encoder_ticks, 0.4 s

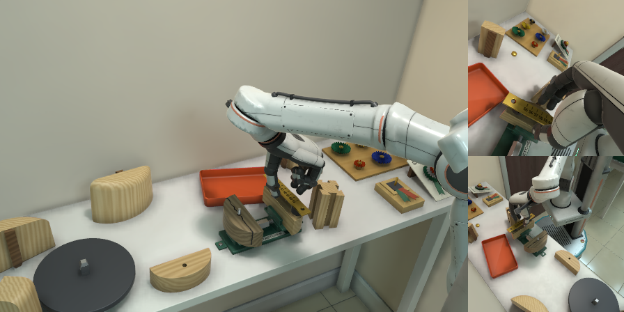R joints -49 11 93 -72 117 82, 465 275 928, 1 0 -100, 35 -94 1, 40, tips 21 36 177, 34 97 178, 9 97 178, -14 57 89, -30 55 80. Torso joints 319. Base. Camera -464 561 1681, 81 -13 -57, -11 -99 6
1485,2176,3101,1234,3377,2986,40,21,36,177,34,97,178,9,97,178,-14,57,89,-30,55,80,319,0,0,2048

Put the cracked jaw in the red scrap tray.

1420,2235,3004,1194,3478,2962,72,21,20,177,34,113,178,9,113,178,-14,57,93,-30,55,84,319,0,0,2048
